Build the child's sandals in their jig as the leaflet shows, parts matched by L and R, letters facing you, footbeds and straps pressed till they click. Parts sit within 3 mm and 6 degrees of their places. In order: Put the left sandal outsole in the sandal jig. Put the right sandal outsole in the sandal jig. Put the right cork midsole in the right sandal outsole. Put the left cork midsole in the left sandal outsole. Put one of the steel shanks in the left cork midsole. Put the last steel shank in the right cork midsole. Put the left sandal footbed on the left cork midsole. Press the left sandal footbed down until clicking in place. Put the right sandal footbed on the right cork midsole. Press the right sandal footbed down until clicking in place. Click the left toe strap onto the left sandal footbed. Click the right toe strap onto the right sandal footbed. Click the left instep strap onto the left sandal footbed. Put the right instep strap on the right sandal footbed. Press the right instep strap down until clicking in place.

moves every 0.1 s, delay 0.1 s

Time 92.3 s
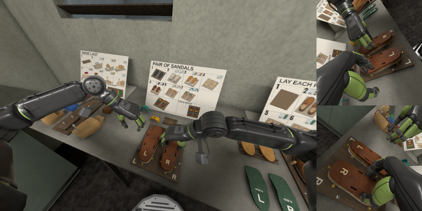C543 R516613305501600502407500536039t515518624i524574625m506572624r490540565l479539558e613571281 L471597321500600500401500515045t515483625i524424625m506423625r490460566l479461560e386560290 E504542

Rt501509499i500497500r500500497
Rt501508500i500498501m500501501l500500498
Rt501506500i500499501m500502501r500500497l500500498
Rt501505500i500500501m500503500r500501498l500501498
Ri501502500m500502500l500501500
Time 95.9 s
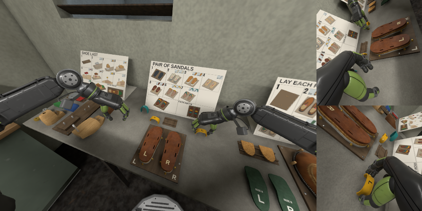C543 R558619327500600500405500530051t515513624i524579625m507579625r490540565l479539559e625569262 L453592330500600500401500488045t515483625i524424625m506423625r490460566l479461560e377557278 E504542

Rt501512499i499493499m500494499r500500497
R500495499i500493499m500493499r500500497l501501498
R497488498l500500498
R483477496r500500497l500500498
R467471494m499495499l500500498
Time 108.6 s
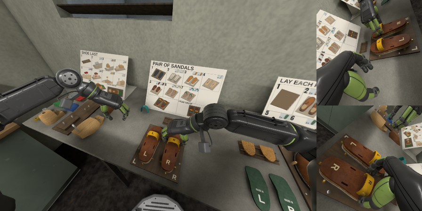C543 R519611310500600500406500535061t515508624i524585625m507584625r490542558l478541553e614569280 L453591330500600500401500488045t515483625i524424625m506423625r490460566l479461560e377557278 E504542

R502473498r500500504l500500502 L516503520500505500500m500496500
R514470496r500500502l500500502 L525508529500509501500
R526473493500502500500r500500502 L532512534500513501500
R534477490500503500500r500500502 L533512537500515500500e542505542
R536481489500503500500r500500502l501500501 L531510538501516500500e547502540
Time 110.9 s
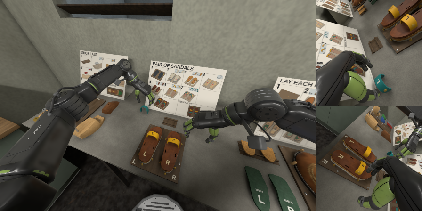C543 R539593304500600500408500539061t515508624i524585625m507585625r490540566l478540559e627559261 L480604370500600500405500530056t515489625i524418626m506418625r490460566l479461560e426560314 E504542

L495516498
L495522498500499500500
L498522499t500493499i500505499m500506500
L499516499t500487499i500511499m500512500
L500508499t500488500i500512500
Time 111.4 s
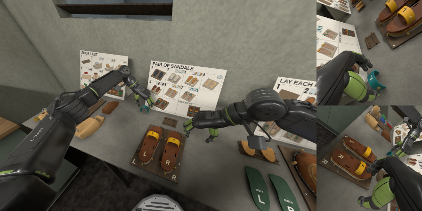C543 R539593304500600500408500539061t515508624i524585625m507585625r490540566l478540559e627559261 L478612370500600500404500528054t515488625i524419626m506419625r490460566l479461560e425565313 E504542

L500502499t500496500i500502500m500501500l500500499
Lt501493499i499501500m500501499r500500498l500500498
Lt501489498i499502499m500502499r500500497l501500497
Li499504499
Lt501489498i499507499m500506499r500500497l501499497
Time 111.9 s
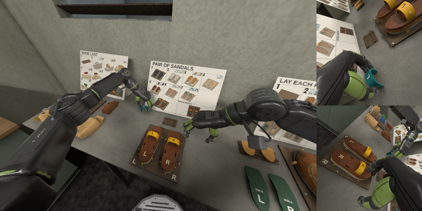C543 R539593304500600500408500540061t515508624i524585625m507585625r490540566l478540559e627559261 L478614370500600500404500528040t515480624i524425625m506425625r490460564l479461558e425566314 E504542

L500495498r500500497
L499489495l500500498
L496483480t500489498i500506499r500500497l500500498e476492494
R499499498 L493481463
L490484453500501500500r500499497l500499498
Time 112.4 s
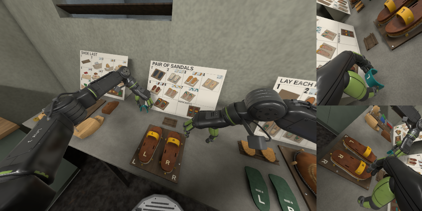C543 R539593304500600500408500539061t515508624i524585625m507585625r490540566l478540559e627559261 L478611366500600500404500529039t515480624i524425625m507426625r491460560l479461554e420564312 E504542

L491488451499502499500
L493491451499502499500
L494492451t501489498r499499499l500499499
L496492451499502500500e473497480
L499491450e477494482
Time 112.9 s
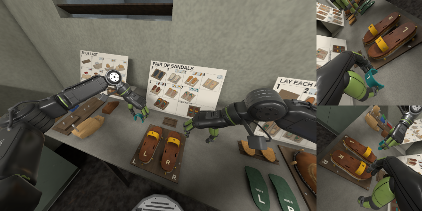C543 R539593304500600500408500540061t515508624i524585625m507585625r490540566l478540559e627559261 L474604341500600501405500531039t515480624i524426625m507426625r490459557l479459552e399564301 E504542

L503492451499502499500r500499499l500499499e481495484
L509494452
L519495458499501500500
L528497466
L531502477500501500500
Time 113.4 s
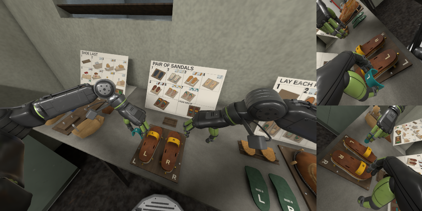C543 R539593304500600500408500540061t515508624i524585625m507585625r490540566l478540559e627559262 L478601316500600500406500533039t515480624i524426625m507426625r490458556l478458551e391562295 E504542

L528505488
L517506493
L507505494
L501502496
hold
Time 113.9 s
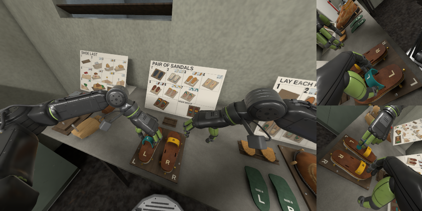C543 R539593304500600500408500539061t515508624i524585625m507585625r490540566l478540559e627559261 L489603309499600500406499534039t515480624i524426625m507426625r490458556l478458551e397564300 E504542

hold
hold
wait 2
L499500499
L498502500500499500500
L498504501
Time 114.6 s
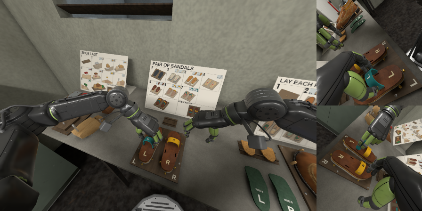C543 R539593304500600500408500540061t515508624i524585625m507585625r490540566l478540559e627559261 L490604309500600500406500534039t515480624i524426625m507426625r490458556l478458551e397564300 E504542

L499505500500499500500
L500504499
L500503499
L499502499
hold
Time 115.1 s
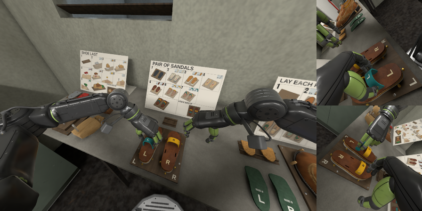C543 R539593304500600500408500540061t515508624i524585625m507585625r490540566l478540559e627559261 L489606309500600500406500533039t515480624i524426625m507426625r490458556l478458551e396565299 E504542

hold
L500503499t502486497i499507499m499507498r500499500
L500507499t503476494i499512498m499512497l501501501
L499509499t504469491i498516497m499515495
L499511499
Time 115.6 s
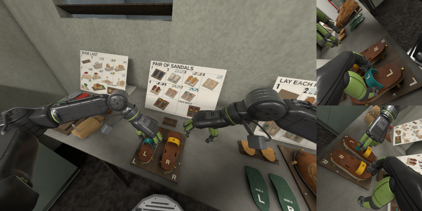C543 R539593304500600500408500540061t515508624i524585625m507585625r490540566l478540559e627559262 L489607309500600500406500533039t515480624i524426625m506427625r490457556l478458551e396566299 E504542

L499514500t503469491l500500499
L499516500
L499518499
hold
L498509500
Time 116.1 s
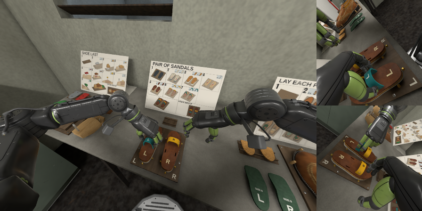C542 R539593305500600500408500540061t515508624i524585625m507585625r490540566l478540559e627559263 L490608310501600501405500533038t515480624i524427625m506427624r490457556l478459551e397567300 E504542

L498500500t502476494i499511498m500510498e499496500
L499498500t501492499i500504499m500504499
L499499500t500502500i500499500m500500499
Lt500504500i500497500m500498499
Lt499505500i500496500m500496500
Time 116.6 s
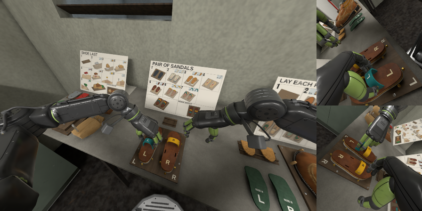C543 R539593304500600500408500539061t515508624i524585625m507585625r490540566l478540559e627559261 L489607309499600500406500533040t516481624i524425625m506426625r490457556l478459551e396565299 E504542

L499499499
hold
R500497499 L500496498m500499500r500502503l500500503
R503487498500501500500 L500484498t500501500i500499500m500499500r500501503l500501503
R507475497500502500500 L497471500500499500500m500498500r500502507l501502506
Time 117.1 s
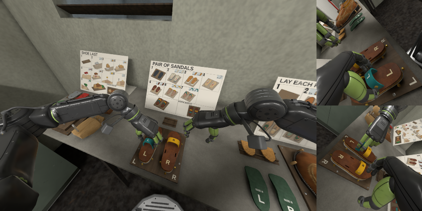C543 R539593304500600500408500539061t515508624i524585625m507585625r490540566l478540559e627559261 L489607309500600500406500533049t515485624i524421625m506422625r490457557l478459551e396565299 E504542

R516465496500504500500 L485465505500492500500l500501504
R524461496500505500500 L472465511500484500500r500500504l500500503
R532464494500506500500 L462472514500477500500r500500502l500500502
R538471493500507500500 L457481516500473500500r500500502
R544478493500508500500 L455488518500471500500
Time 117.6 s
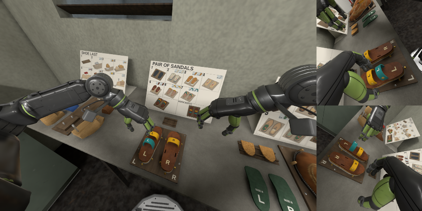C543 R550575303500600500412500547061t515508624i524585625m507585625r490540566l478540559e630553253 L478591314500600500401500511051t515486624i524420625m506420625r490459564l478460557e387558292 E504542

R547484493500508499500 L454493519500471500500l500500501e473492461
R549490493500508499500 L453495519500472500500
R548495493499507500500 L455497519500474500500
R549501493499506500500 L460499517500481500500l501500501
R547506493500506499500 L468499513500490501500
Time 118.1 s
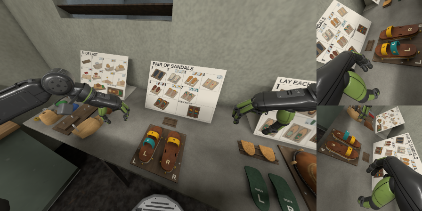C543 R576568299499600500419499559061t515508624i524585625m507585625r490540566l478540559e634552231 L453587325501600500409500458051t515486624i524420625m506420625r490459565l478460559e373554271 E504542

R539511494500504499500 L479499508500496501500
R529513496 L489499504
R517511498e500502489 L496500502
R507507499
R502503500
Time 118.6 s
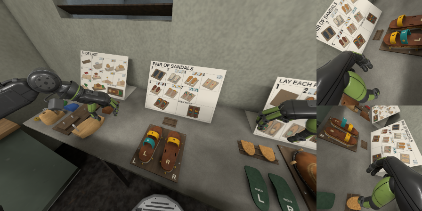C543 R595573296499600500423500564061t515508624i524585625m507585625r490540566l478540559e633552216 L443587329500600500413500450051t515486624i524420625m506420625r490459566l479461560e371554266 E504542

hold
hold
hold
E493500
E473498
R500499499500501500500 E443496
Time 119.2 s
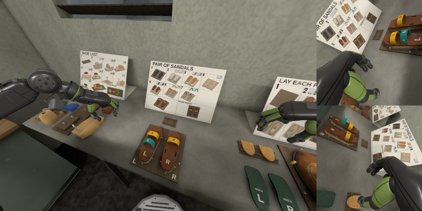C543 R595574297500600500422500563061t515508624i524585625m507585625r490540566l478540559e633552217 L442587329500600500414500450051t515486624i524420625m506420625r490459566l479461560e371554265 E504542

E411494
E382493
E362492
E351491
L500499499 E352491
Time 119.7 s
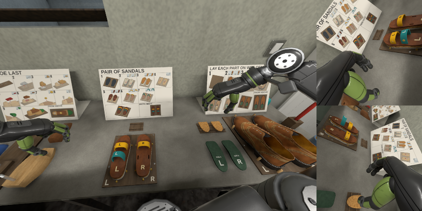C541 R552575333500600500402500521061t515508624i524585625m507585625r490540566l478540559e624552279 L402587290500600500447500415051t515486624i524420625m506420625r490459566l479461560e369555201 E476541

E365492
E387493
E418495
E452497
hold
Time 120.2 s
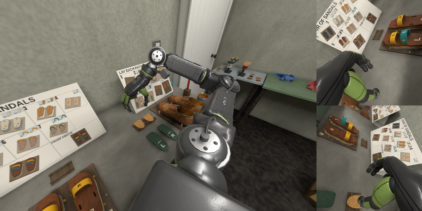C538 R473576342500600500412500453061t515508624i524585625m507585625r490540566l478540559e562553347 L386588213500600500514500401051t515486624i524420625m506420625r490459566l479461560e417556123 E436538

hold
hold
hold
hold
hold
L491491502499498500500
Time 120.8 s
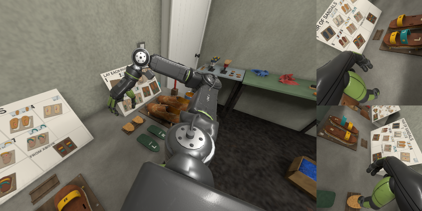C538 R464576339500600500416500446061t515508624i524585625m507585625r490540566l478540559e553553351 L387588204500600500521500402051t515486624i524420625m506420625r490459566l479461560e426556116 E432538

L480482506497497500500
L469479511495496499500
L461480513494495498500e469491532
L462484512495495499500e473490531
L469488510496497500500e480490526
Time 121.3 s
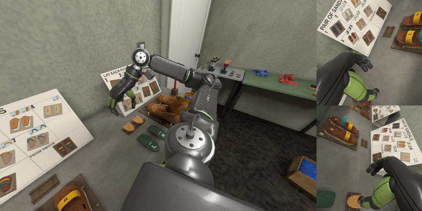C538 R464576339500600500416500446061t515508624i524585625m507585625r490540566l478540559e553553351 L372579209503600493528492404051t515486624i524420625m506420625r490459566l479461560e415554127 E432538

L481493506e487495518
L491495502e493498510
L497498499
hold
L501500499500499500500
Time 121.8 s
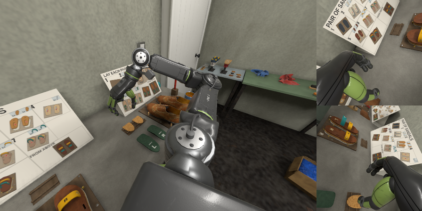C538 R464576339500600500416500446061t515508624i524585625m507585625r490540566l478540559e553553351 L365577211503599490530490405051t515486624i524420625m506420625r490459566l479461560e409551135 E432538

hold
L501499500
hold
B499495495
B498486486
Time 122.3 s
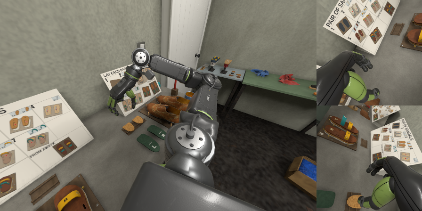C538 R464576339500600500416500446061t515508624i524585625m507585625r490540566l478540559e553553351 L365577211504599490531489405051t515486624i524420625m506420625r490459566l479461560e409551135 E432538

B496475476
B494466467
R504501505 B493458458
B492451452
B490447448
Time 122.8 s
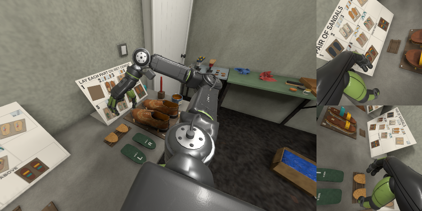C538 R465576340500600500416500446061t515508624i524585625m507585625r490540566l478540559e550553350 L365577212503599490530489405051t515486624i524420625m506420625r490459566l479461560e409551132 E432538

B489443443
B488442441
B488441441
B489443443
B490446447
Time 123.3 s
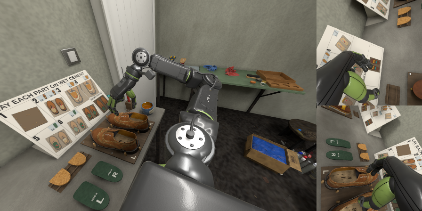C538 R465576339500600500416500446061t515508624i524585625m507585625r490540566l478540559e549553349 L365577211504599490531489405051t515486624i524420625m506420625r490459566l479461560e409551130 E432538

B491451451
B492458458
B494466466
B496474475
B498484484
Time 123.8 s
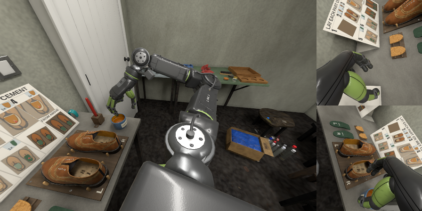C538 R464576339500600499416500446061t515508624i524585625m507585625r490540566l478540559e550553349 L364577210503599490531489405051t515486624i524420625m506420625r490459566l479461560e408551131 E432538

B499493492
B503495493
B510488485
B517478473
B522468462
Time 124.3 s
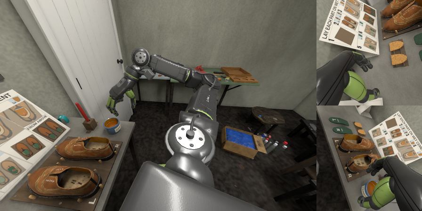C538 R464575340500600501416500446061t515508624i524585625m507585625r490540566l478540559e551554353 L365577212503600491531490405051t515486624i524420625m506420625r490459566l479461560e410552135 E432538

B527460454
B531453446
B533449441
B535447438
B536446437
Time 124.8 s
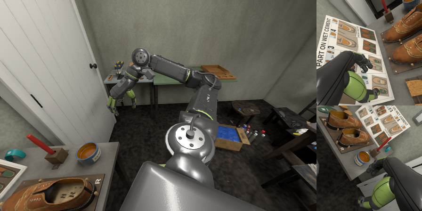C538 R465576339501600500416500446061t515508624i524585625m507585625r490540566l478540559e551553348 L365577211504599490530489405051t515486624i524420625m506420625r490459566l479461560e412551129 E432538

B534447438
B532450441
B530455447
B526462454
B521469463
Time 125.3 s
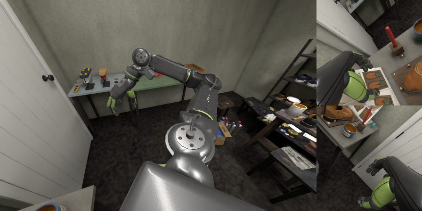C538 R465576339500600499416500446061t515508624i524585625m507585625r490540566l478540559e552553348 L365577211504599490530489405051t515486624i524420625m506420625r490459566l479461560e411551129 E432538

B516477473
B510487484
hold
hold
hold
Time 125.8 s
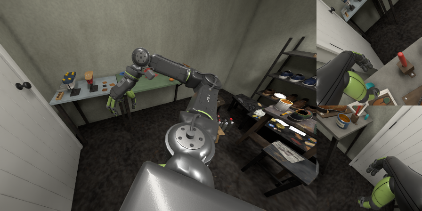C538 R465576338500600499416500446061t515508624i524585625m507585625r490540566l478540559e553553349 L365577210504599490531489405051t515486624i524420625m506420625r490459566l479461560e409551133 E432538

hold
hold
hold
hold
hold
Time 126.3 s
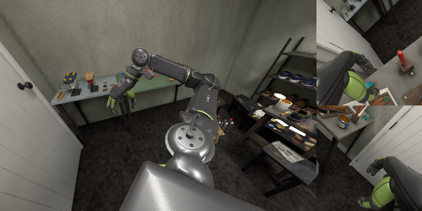C538 R464576339500600500416500446061t515508624i524585625m507585625r490540566l478540559e553553351 L365577211504599490531489405051t515486624i524420625m506420625r490459566l479461560e409551135 E432538

hold
E504500
E520502
E548506
E582510
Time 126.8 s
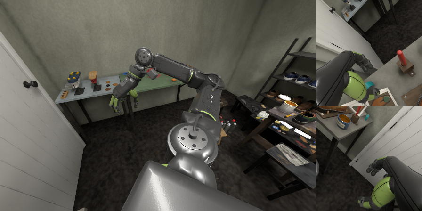C538 R469576341500600500413500450061t515508624i524585625m507585625r490540566l478540559e558553348 L364577217503599490526489404051t515486624i524420625m506420625r490459566l479461560e404551139 E435538

E612513
E634516
E645517
E644517
E631515
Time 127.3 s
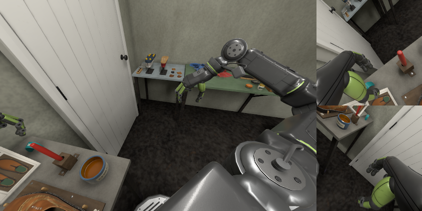C543 R544574337500600500401500513061t515508624i524585625m507585625r490540566l478540559e619552289 L385575303496599490463489408051t515486624i524420625m506420625r490459566l479461560e370549216 E472543

E608513
E576509
hold
hold
hold
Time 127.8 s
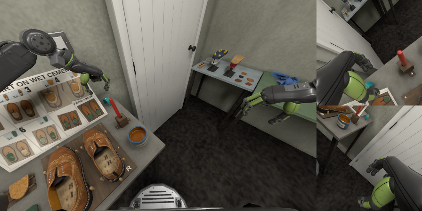C546 R589573305500600500418500557061t515508624i524585625m507585625r490540566l478540559e634550228 L432574348492599493424489435051t515486624i524420625m506420625r490459566l479461560e379548278 E499546

hold
hold
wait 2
L496502506501494500500t500503500i500497500m500497500
L493506513502486501500
L492509515504478502500m500498501
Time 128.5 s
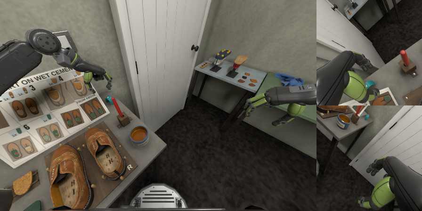C546 R590573304500600500419500558061t515508624i524585625m507585625r490540566l478540559e634550227 L433575351492599493428490431053t515487624i524419625m506419625r490459566l479461560e379548279 E500546

L492509515505473503500
L493508514505471503500
L494508513504470504500
L494508513504470504500
L495508512503470504500e510496513
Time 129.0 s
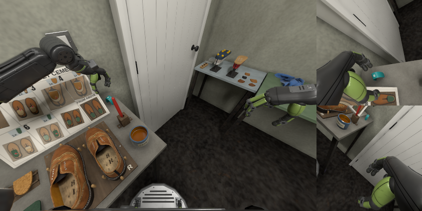C546 R590573304500600500419500558061t515508624i524585625m507585625r490540566l478540559e634550227 L429580359488599495474492404056t515489624i524418625m506418626r490459566l479461560e380549281 E500546

L495509512502470505500e513494516
L494509512502470505500
L494509512502470505500
L494509512501470506500
L494510512500470506500
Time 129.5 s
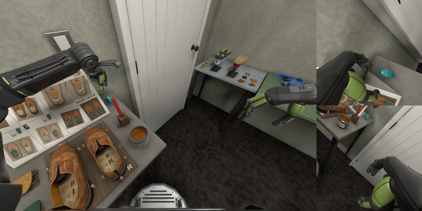C546 R590573304500600500419500558061t515508624i524585625m507585625r490540566l478540559e634550227 L425586366483598490531496405056t515489624i524418625m506418626r490459566l479461560e388547290 E500546

L494511512499470505500
L494513512499470505500
L494515513499471505500
L494516511498476504500e533504520
L494516508498483503500
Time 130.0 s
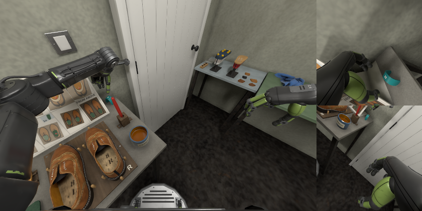C546 R590573304500600500419500558061t515508624i524585625m507585625r490540566l478540559e633551226 L422594373482596477577499436056t515489624i524418625m506418626r490459566l479461560e405549303 E500546

L495513505500491502500
L497510502
hold
hold
L499499499
